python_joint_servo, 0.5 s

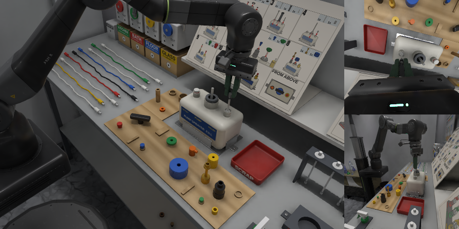R joints 31 55 44 0 82 -44, 603 -403 992, 0 0 -100, -23 97 1, 12. Torso joints 451. Base. Camera -50 -762 1510, 56 52 -65, 69 -73 1
arm.servo_j([0.542, 0.958, 0.759, 0.003, 1.426, -0.773])
arm.gripper.move(0.012)
torso.move(0.451)
base.move(0.000, 0.000, 0.000)

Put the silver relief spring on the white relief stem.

arm.servo_j([0.542, 0.987, 0.805, 0.003, 1.351, -0.773])
arm.gripper.move(0.008)
